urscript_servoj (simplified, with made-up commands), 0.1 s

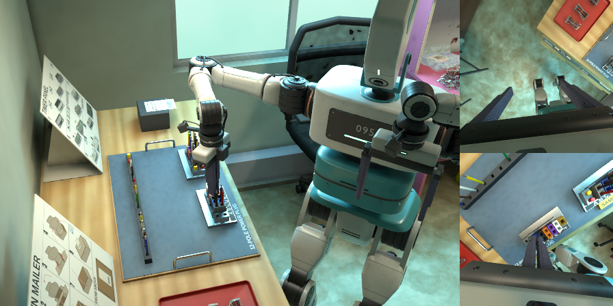R joints 94 90 -87 131 -84 94 -50, 307 -361 108, 0 4 -100, -100 -2 0, 5. L joints 135 35 -98 106 -50 98 -109, 350 129 314, 0 0 -100, 0 -100 0, 128. Torso joints 312. Base. Camera 1253 233 1035, -71 -40 -58, -51 86 2
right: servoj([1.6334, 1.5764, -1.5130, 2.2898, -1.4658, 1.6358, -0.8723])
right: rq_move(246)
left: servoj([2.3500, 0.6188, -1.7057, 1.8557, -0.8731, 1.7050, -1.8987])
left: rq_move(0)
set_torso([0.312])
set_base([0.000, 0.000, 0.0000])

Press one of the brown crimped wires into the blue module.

right: servoj([1.6357, 1.5739, -1.5097, 2.2863, -1.4608, 1.6388, -0.8726])
right: rq_move(216)
left: servoj([2.3494, 0.6203, -1.7062, 1.8582, -0.8740, 1.7035, -1.8985])
set_base([0.000, 0.000, 0.0003])
